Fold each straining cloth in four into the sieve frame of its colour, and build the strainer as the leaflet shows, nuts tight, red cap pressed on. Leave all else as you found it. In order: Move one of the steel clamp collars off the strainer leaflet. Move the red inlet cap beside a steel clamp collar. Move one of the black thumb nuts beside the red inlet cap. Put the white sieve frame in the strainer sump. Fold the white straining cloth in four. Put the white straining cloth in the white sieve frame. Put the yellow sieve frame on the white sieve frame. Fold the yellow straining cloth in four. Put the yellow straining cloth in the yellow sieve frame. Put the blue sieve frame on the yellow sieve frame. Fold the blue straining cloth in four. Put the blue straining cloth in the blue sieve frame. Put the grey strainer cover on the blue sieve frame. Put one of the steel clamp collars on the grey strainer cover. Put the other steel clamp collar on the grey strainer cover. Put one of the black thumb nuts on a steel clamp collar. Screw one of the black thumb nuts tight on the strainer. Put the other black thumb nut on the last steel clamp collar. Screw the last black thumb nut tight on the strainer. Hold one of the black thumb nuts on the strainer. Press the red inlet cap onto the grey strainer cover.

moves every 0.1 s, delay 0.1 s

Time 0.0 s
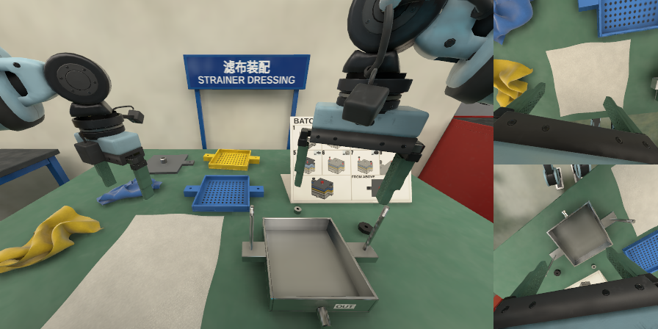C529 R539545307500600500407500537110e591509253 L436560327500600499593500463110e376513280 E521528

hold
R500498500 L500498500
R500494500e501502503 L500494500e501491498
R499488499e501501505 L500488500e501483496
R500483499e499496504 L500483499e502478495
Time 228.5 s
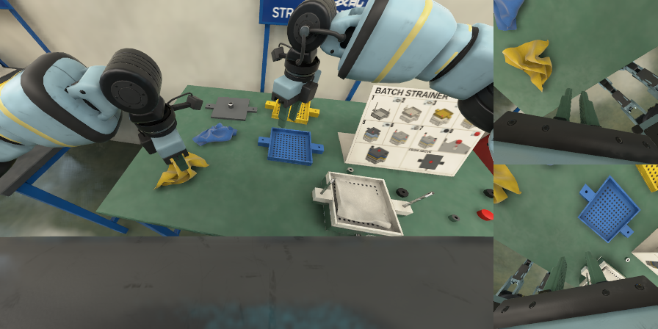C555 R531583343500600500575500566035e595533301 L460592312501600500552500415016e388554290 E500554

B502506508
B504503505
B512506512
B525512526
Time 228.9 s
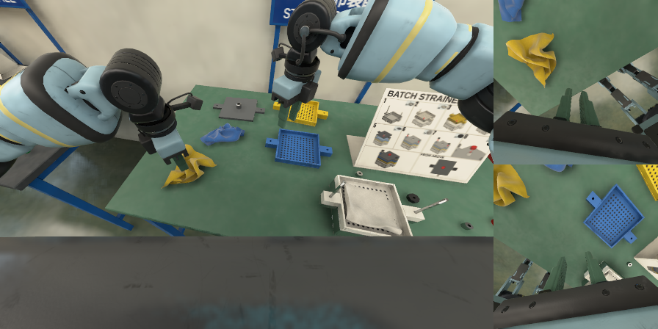C555 R530582344500600501575500566035e594534303 L460592313500600501552500415016e387554291 E500554

B538519539
B547524548
R498502503499500500500 B551527553
B551527554
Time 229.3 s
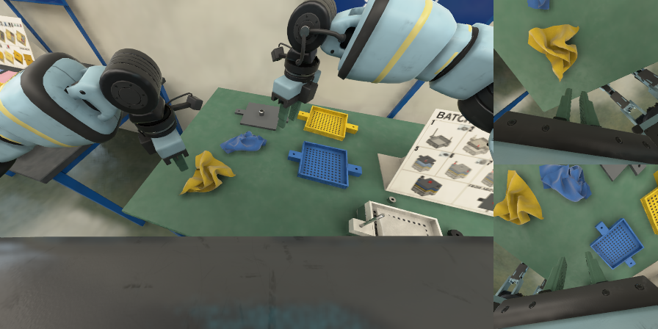C555 R530583343500600500575500566035e595534301 L460592312500600500553500415016e388554290 E500554

B548526551
B542522544
B533517534
B521510521
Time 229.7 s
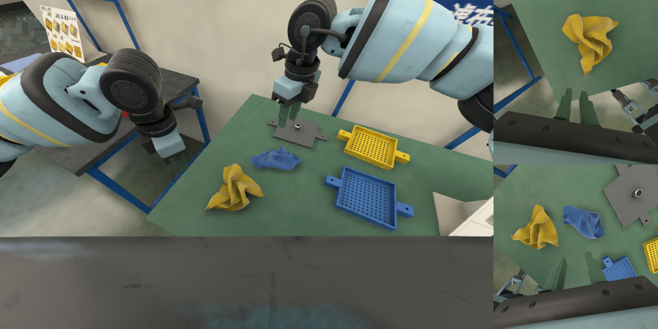C555 R531583343500600499575500566035e596533300 L460593312501600500552500415016e388554289 E500554

hold
hold
hold
hold
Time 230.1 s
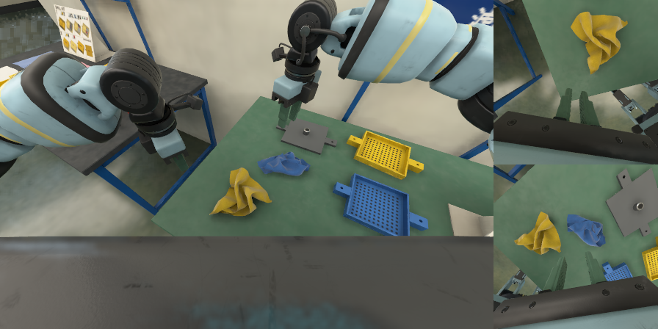C555 R530582343500600500575500566035e595534302 L460592313500600500552500415016e387554291 E500554

hold
hold
hold
hold
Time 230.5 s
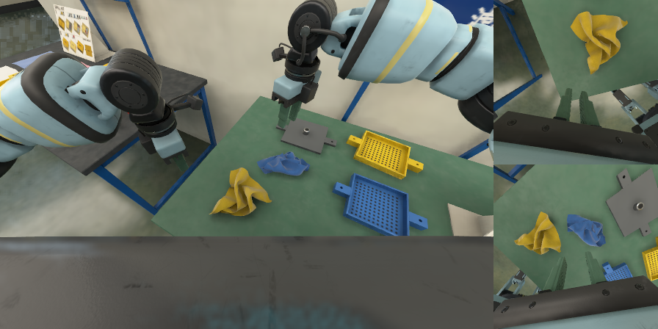C555 R531583343500600500575500566035e595534301 L460592312500600500552500415016e388554290 E500554

hold
hold
R506502501
R514504501500499500500
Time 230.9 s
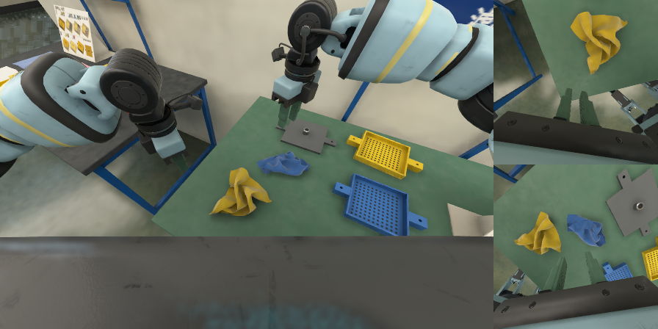C555 R531583343500600500575500566035e596534301 L460592312501600500552500415016e388554290 E500554

R524506501500498500500
R531508501500497500500
R538510502500497500500
R542512503500497500500
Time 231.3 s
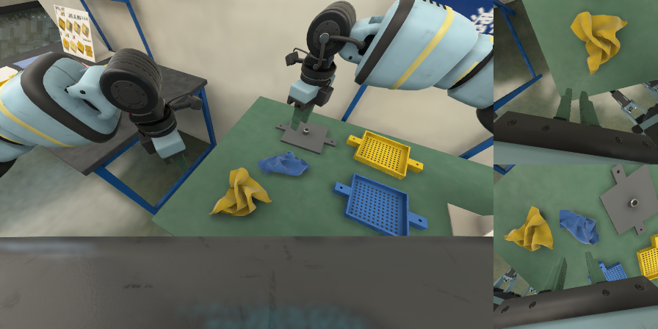C555 R544586344500600500572500569035e605536297 L460592312501600500552500415016e388554290 E500554

R544513502500496500500
R544512502500496500500
R544512503500496500500
R544512503500497500500
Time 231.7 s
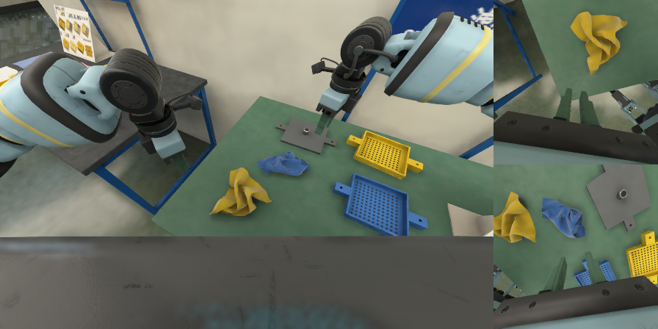C555 R563592345499600500568501573035e617540290 L460592312501600500552500415016e388554290 E500554

R544512503500497499500e520503483
R544512503500496499500
R543512502500496500500
R543512502500497500500
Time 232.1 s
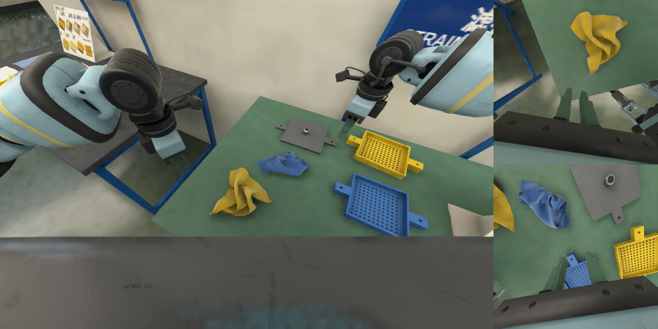C555 R583597346500600500564500577035e626542282 L460592312501600500552500415016e388554290 E500554

R544512503500497500500
R544512503500496500500
R543513502500497500500
R542515502500497499500
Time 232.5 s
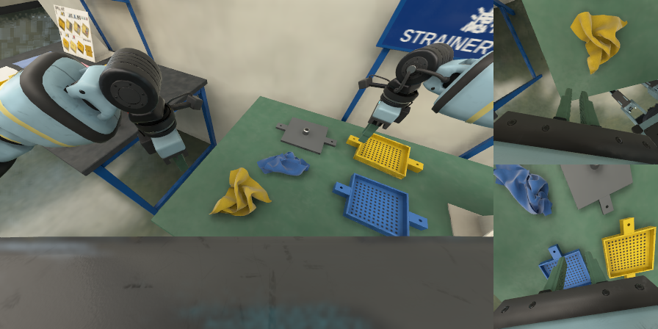C555 R599602347499600500560501580035e630545277 L460592312501600500552500415016e388554290 E500554

R541518503
R539522502501498500500e505505494
R536526502
R534528502
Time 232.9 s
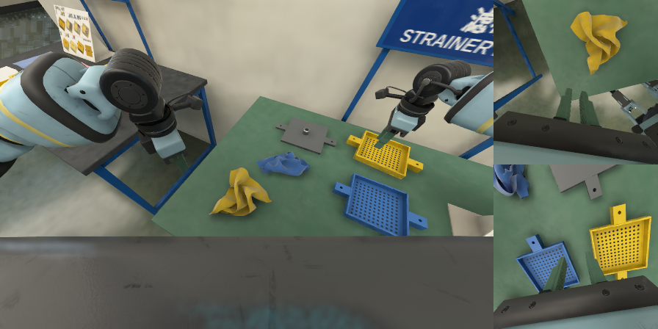C555 R619612348499600500558500582035e633548273 L460592313501600500552500415016e388554290 E500554

R533531502
R532530502
R528527501
R523521501
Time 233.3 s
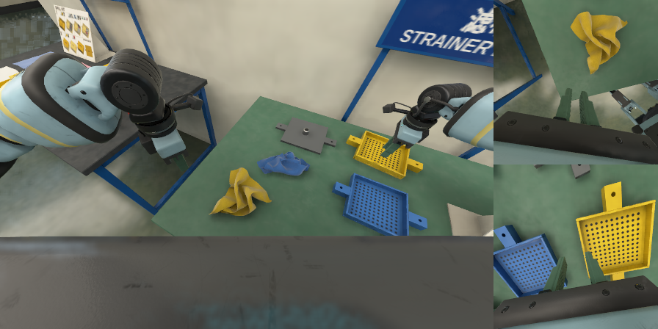C555 R633625348499600500558500582035e632554273 L460593313500600500552500415016e388554290 E500554

R516514502
R510509501
R505505500
R501502500
